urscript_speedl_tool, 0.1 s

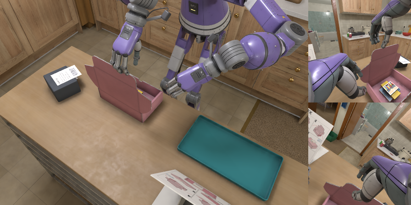R -77 567 595, 0 100 0, -58 0 -82, 36, tips 15 21 124, 21 73 125, 4 73 125, -13 73 121. L 68 637 580, -43 83 37, 75 9 66, 27, tips 15 -26 124, 21 -68 125, 4 -68 125, -12 -69 121. Base. Camera 864, 0 79 62, 100 0 0

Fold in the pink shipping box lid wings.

speedl(in_tool([0.000, 0.000, 0.000, 0.00, 0.00, 0.00]), a=5) # right
rq_move(159) # right
set_thumb([0.000, 0.000, 0.000]) # right
set_index([0.000, 0.000, 0.000]) # right
set_middle([0.000, 0.000, 0.000]) # right
set_ring([0.000, 0.000, 0.000]) # right
speedl(in_tool([0.000, -0.114, -0.020, 0.14, 0.54, -0.45]), a=5) # left
rq_move(184) # left
set_thumb([0.000, 0.000, 0.000]) # left
set_index([0.000, 0.000, 0.000]) # left
set_middle([0.000, 0.000, 0.000]) # left
set_ring([0.000, 0.000, 0.000]) # left
set_base([0.000, 0.000, 0.00])
